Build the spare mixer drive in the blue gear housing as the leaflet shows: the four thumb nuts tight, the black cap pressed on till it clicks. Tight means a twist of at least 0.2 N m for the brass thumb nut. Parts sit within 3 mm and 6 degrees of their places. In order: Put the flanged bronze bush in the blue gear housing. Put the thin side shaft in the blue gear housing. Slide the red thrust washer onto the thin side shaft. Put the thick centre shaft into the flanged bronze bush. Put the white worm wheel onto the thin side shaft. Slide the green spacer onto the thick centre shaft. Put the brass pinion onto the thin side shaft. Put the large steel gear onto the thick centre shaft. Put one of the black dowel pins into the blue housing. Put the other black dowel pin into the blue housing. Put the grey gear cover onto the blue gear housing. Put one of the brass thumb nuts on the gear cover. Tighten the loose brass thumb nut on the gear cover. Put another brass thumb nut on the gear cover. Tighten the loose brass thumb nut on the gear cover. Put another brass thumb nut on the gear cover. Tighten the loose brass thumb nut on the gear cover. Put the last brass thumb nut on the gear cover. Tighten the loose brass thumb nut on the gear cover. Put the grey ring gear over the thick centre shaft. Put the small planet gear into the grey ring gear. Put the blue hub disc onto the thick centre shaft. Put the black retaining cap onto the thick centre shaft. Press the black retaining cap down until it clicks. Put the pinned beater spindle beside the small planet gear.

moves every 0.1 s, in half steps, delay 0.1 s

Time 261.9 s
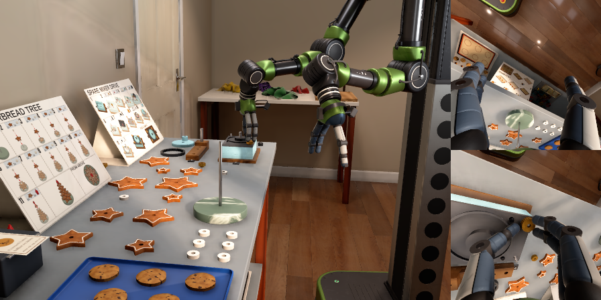C514 R521590655507595471522470407020t500481645i512518647m488518646e596514696 L571578555500600500535500407126t500575645i512426647m488426647e641529611

Rt500502501i500497500m500499501
Rt500504501i500495500m500496501
R503498500t500505500i500495500
Rt500506500i500494500m500494500
Rt500506499i500494499m500493499
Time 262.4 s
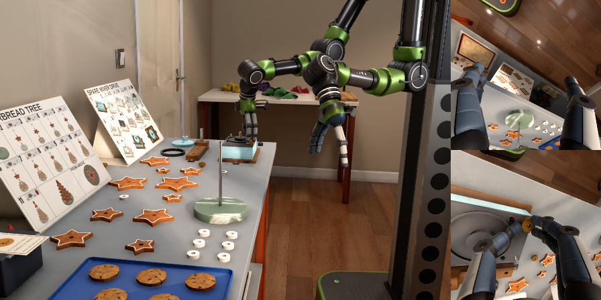C514 R521590655507595471522470407013t500485646i512515647m488516647e596514696 L571578555500600500535500407126t500575645i512426647m488426647e641529611

Rt500503499i500497499m500496499
Rt500514493i500489495m500488495
Rt500523487i500481491m500481491
Rt500527484i500476488m500476488
R504500502500516500500t500525486
R507500502500536500500
